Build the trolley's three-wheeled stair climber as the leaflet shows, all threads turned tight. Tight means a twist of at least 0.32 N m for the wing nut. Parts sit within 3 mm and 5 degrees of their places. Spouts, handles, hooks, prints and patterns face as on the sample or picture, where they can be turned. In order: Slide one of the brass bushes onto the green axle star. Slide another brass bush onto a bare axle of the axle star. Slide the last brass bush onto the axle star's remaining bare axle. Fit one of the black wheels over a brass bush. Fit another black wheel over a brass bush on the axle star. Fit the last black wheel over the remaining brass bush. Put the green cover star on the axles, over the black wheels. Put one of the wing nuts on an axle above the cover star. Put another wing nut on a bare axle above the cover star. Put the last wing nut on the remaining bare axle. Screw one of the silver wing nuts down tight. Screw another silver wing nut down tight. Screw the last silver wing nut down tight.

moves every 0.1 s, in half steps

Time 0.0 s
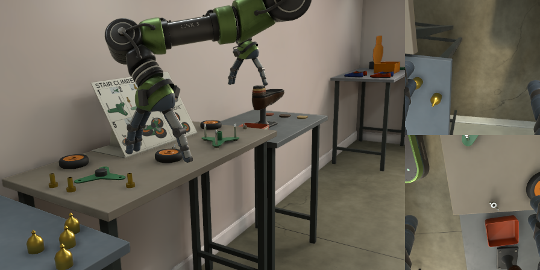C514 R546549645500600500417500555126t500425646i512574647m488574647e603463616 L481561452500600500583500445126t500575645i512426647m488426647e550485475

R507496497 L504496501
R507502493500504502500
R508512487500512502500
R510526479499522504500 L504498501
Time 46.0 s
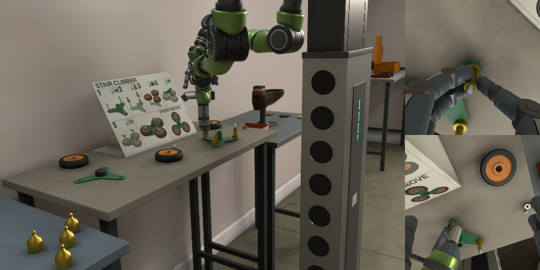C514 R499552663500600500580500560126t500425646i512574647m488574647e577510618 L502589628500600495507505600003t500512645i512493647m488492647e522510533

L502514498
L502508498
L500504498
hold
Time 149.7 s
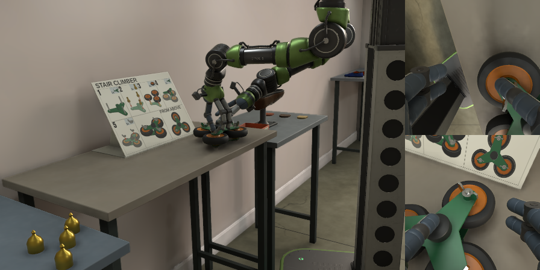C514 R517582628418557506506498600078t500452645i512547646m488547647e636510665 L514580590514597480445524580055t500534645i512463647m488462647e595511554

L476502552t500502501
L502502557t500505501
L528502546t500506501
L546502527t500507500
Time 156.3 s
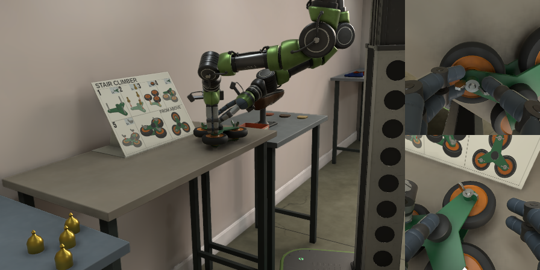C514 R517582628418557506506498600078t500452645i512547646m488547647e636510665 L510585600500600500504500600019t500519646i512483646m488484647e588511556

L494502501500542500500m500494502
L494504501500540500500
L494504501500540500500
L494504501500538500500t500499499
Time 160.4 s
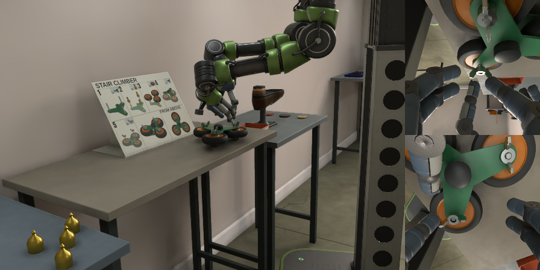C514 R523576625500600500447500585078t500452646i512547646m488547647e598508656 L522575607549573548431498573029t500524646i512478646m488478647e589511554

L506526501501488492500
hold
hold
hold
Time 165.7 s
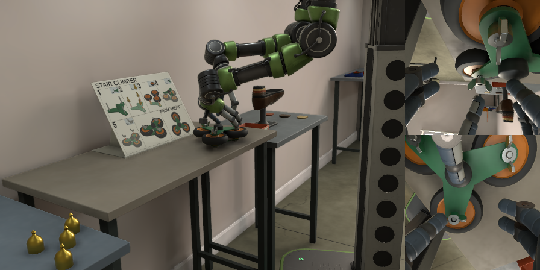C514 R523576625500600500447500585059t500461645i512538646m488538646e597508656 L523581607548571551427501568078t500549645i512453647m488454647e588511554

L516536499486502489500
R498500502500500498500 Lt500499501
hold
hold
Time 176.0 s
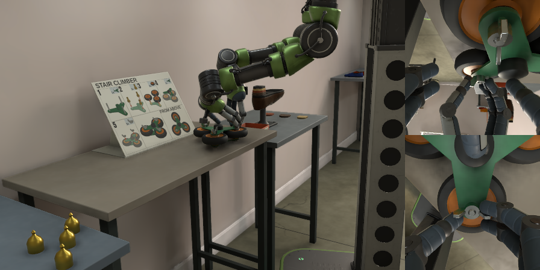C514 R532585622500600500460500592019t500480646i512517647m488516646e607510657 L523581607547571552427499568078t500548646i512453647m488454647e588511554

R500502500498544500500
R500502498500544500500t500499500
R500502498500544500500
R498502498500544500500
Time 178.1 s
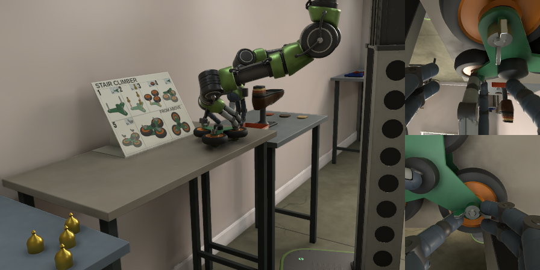C514 R532585620500600500549500587019t500481645i512518647m488517646e621511660 L523582607548571551427499568078t500548645i512453647m488454647e588511554

R500502502500502500500t500498499i500506500m500505500 L513530498488500490500
R498502502500500500500t500497499 L508522500491500492500
R498494502t500496500i500507501 L506512501493500495500
R498480500i500508501m500502500 L502504502496500497500
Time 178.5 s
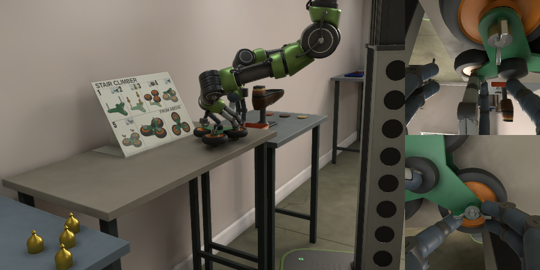C514 R532585621500600500548500588023t500480645i512518646m488521646e621511660 L523582607547571552427498568077t500548646i512453647m488454647e589511554

R506456499t500496501 L502490502496500497500t500497501
R521428498t500496500i500508501 L504474501
R550418495t500498500 L506446487496500497500t500499500
R581426493t500501500i500499500 L511418465t500502499
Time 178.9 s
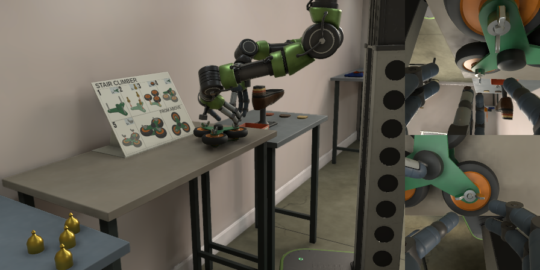C514 R536575620499600500549501587032t500475645i512527647m488522646e626511662 L523577607547571552427499568075t500546647i512453647m488454647e591511554

R589442490i500496500 L518410436
R579460492 L523424407t500502499
R554476494i500497500 L523448398
L521472410
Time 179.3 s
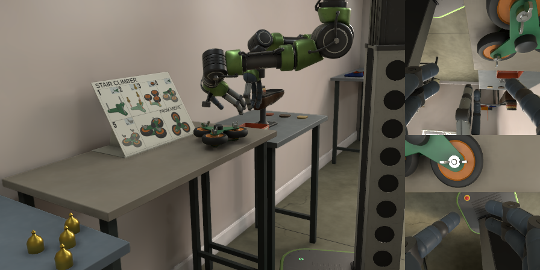C514 R548568619499600500549500587028t500477645i512523647m488522646e636510666 L526565593547572552426499568077t500548646i512453647m488454647e598511552

L514488437
L509496465
hold
hold
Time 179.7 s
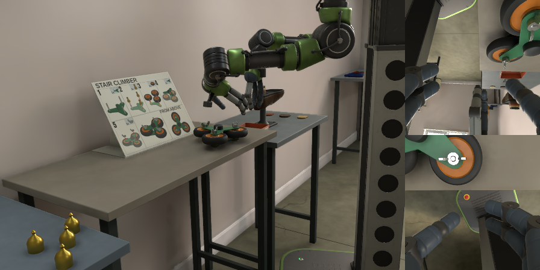C514 R548568618500600500549500587028t500477645i512522647m488522646e637510667 L527564587547571552427500568078t500548646i512453647m488454647e599511552

hold
hold
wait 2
R504500501
R506498499
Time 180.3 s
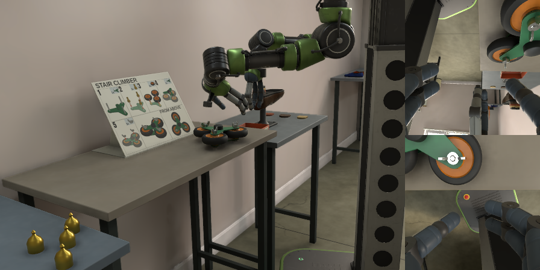C514 R548568618500600500549500587028t500477645i512522647m488522646e637510667 L527564587548571551427500568078t500548646i512453647m488454647e599511552

hold
hold
hold
hold
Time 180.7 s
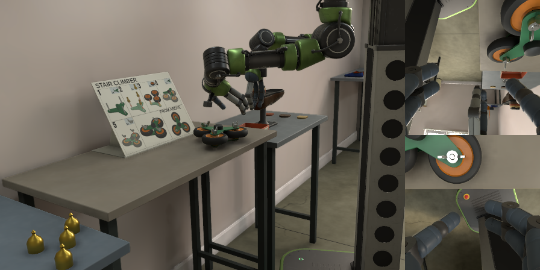C514 R549568618500600500549500587028t500477645i512522647m488522646e638510667 L527564587548571551427500568078t500548646i512453647m488454647e599511552

hold
hold
hold
hold
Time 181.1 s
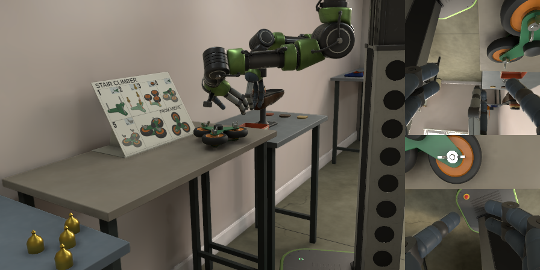C514 R549568618500600500549500587028t500477645i512522647m488522646e637510667 L527564587548571551427500568078t500548646i512453647m488454647e599511552

hold
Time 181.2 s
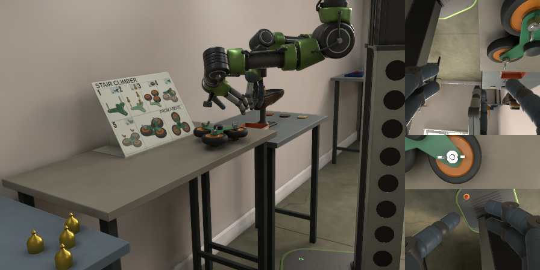C514 R549568618500600500549500587028t500477645i512522647m488522646e638510667 L527564587548571551427500568078t500548646i512453647m488454647e599511552

hold
R502500500
done
